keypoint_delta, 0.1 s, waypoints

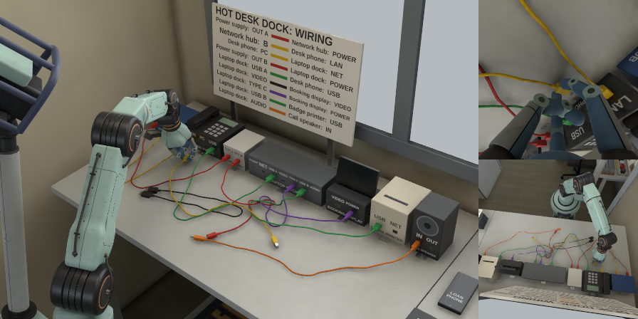R -257 1154 1648, 13 97 20, 54 -24 80, 21, tips 0 29 102, 12 4 148, -13 4 147. Base. Camera 1179, -4 58 81, 100 7 0

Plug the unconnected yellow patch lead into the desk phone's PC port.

R508487505507496512491503489t500500501i481497491m519498491 B500500500
